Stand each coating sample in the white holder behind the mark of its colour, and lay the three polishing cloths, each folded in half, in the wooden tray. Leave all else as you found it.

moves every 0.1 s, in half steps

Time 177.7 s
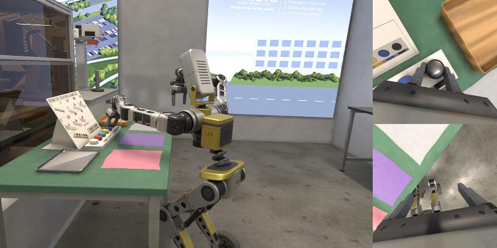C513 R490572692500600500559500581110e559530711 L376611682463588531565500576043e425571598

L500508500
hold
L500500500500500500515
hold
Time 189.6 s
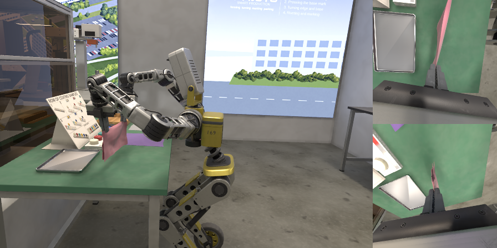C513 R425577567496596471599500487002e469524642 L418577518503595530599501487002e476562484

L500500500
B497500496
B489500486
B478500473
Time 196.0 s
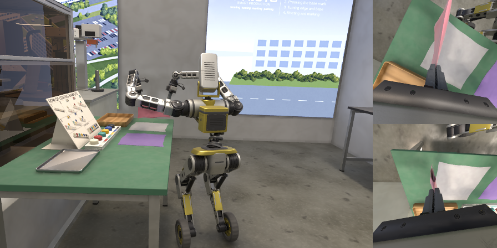C513 R466577760472596491531500405002e551524754 L419577744528595510531501405002e413563675

B515501568
R499500498 B516501572
B517501575
B518501577
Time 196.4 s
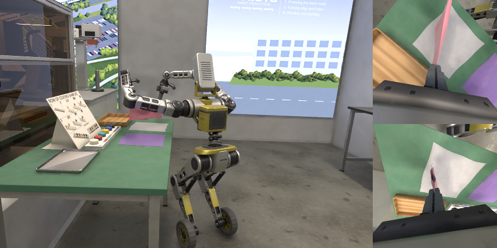C513 R450578748475596485551500414002e533524760 L407577723525595516551501414002e416563654

L499500498 B518502580
B518502582
B519501583
B519501583
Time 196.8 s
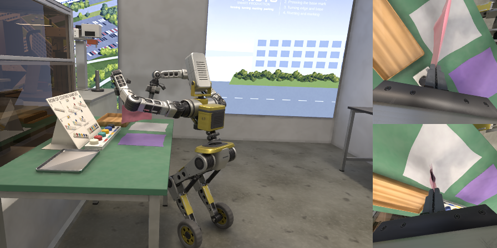C513 R432578728480596479572500431002e512524763 L398577691520595522573501431002e425563631

B519502583
B518502582
B518501581
B518501579
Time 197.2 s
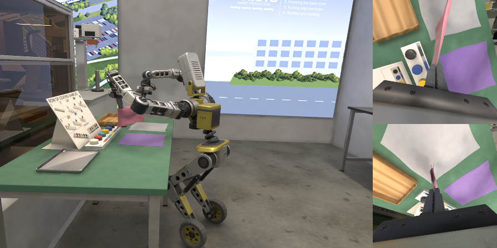C513 R422578706486596475587500452002e490524760 L398577662514595527588501452002e439563610

B517501577
B517501574
B516501570
B515501566
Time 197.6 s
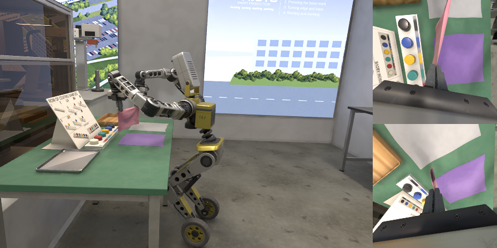C513 R418578685492596472596500473002e472524753 L405577637507595529596501473002e457563595

B514501562
B513501557
L498500501 B511501551
B510500546
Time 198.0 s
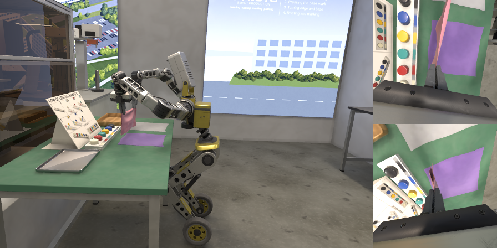C513 R418578668497596471600500490002e460524744 L413577618502595530600501490002e472563587

B509500540
R499500503 B508500534
B506500527
L499500503 B504500520
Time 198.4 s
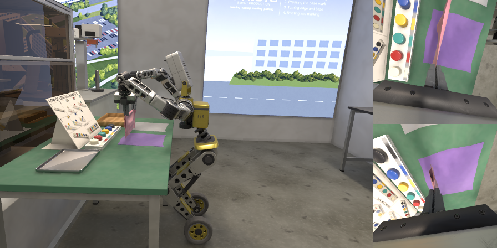C513 R420578658500596471600500501002e453524739 L420577608499595530600501501002e482563583

B503500513
R498498501 B502500506
hold
hold
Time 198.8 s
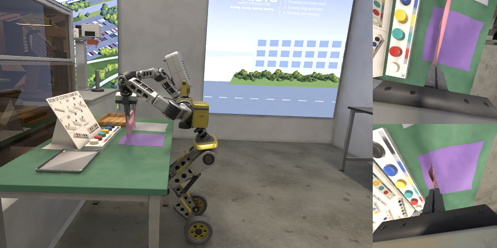C513 R420577656501596471600500503002e451524737 L422577607498595530600501503002e484562583

hold
hold
hold
hold
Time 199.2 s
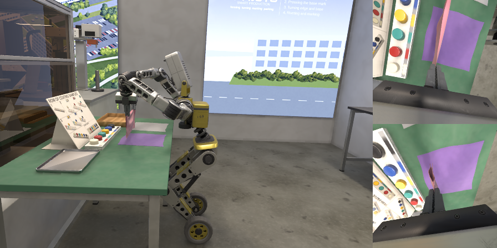C513 R420577656501596471600500503002e451524737 L422577607498595530600501503002e484562583

R499500505 L499500505
R499500517 L499500517
R496500543499500503500 L496500543499500503500
R493500570500500504500 L493500570500500504500
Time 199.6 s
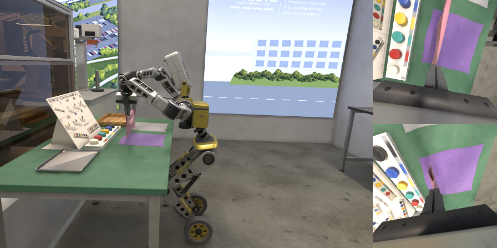C513 R419577661500596471600501503002e451522742 L421577611498595530600502503002e483562583

R491498592500500504500 L490498591500500504500
R488498603500500504500e510472593 L488498603500500504500
R487500609500498504500e515476594 L487500609500500504500
R488500611500498504500 L488500611501500506500
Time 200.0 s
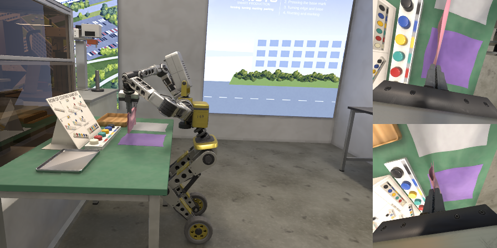C513 R417577683496595470600505504002e453516762 L419577633494596529600505503002e477559585

R488500611500500504500 L488500611501500506500e461470524
R490500610502500503500 L487500609501500506500e458464531
R488500608503500505500e513514598 L487498609501498506500e452462536
R488500608501500506500e505530605 L488498608500498504500e449464543
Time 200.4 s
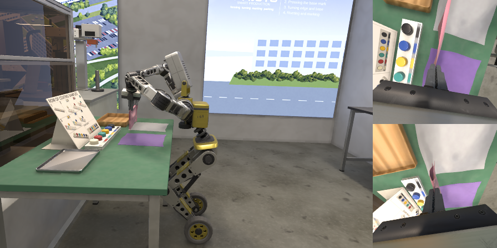C513 R414577707493595470600509504002e456517784 L416577657490595529599509504002e468551592

R488500611500500504500e510538601 L488500611499500505500e447464551
R488500608500500504500e516546596 L487500609500500507500e447464558
R488500608501500506500e520550591 L487498609501500506500e450464564
R487500609e527548582 L487498609501500506500e449466571
